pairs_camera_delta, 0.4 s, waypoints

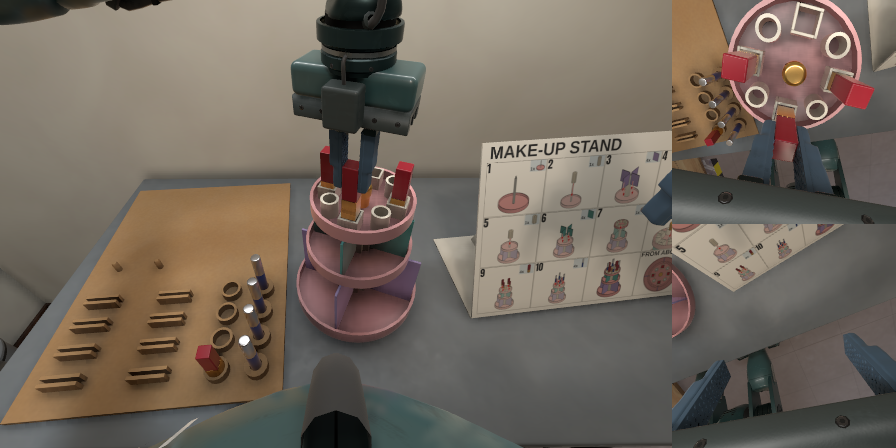R 351 -8 261, 1 72 70, 99 10 -12, 110. L 19 -53 342, 0 71 70, 93 27 -27, 18. Base. Camera 498, 0 -71 -70

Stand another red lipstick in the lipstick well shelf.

R: position x=+0 y=+0 z=+0 | L: position x=+0 y=+10 z=+10 rotation rx=-0.5 ry=+0.0 rz=+0.0 grip=-18 | base forward=+0 left=+0 turn_left=+0.0
